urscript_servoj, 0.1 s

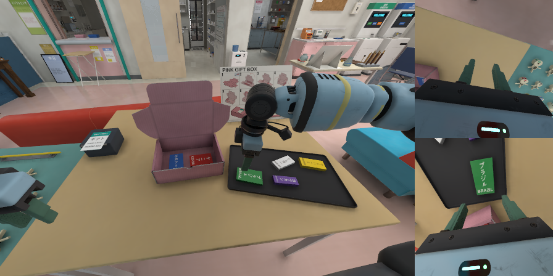R joints 135 41 -104 106 98 -82 -9, 506 -190 889, 2 0 -100, -95 31 -2, 78. L joints 142 73 -98 131 103 -95 58, 379 318 938, -1 -1 -100, 0 100 -1, 40. Torso joints 343. Base. Head -9 41. Camera 218 -14 1251, 74 -12 -66, -16 -99 0
servoj([2.3592, 0.7235, -1.8125, 1.8576, 1.7017, -1.4287, -0.1544]) # right
rq_move(75) # right
servoj([2.4813, 1.2825, -1.7167, 2.2843, 1.7896, -1.6494, 1.0042]) # left
rq_move(163) # left
set_torso([0.343])
set_base([0.000, 0.000, 0.0000])
set_head([-0.1650, 0.7205])

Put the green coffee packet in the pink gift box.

servoj([2.3216, 0.8319, -1.8546, 1.9504, 1.6377, -1.3867, -0.0694]) # right
servoj([2.4805, 1.2817, -1.7175, 2.2841, 1.7880, -1.6490, 1.0047]) # left
set_base([0.000, 0.000, -0.0001])
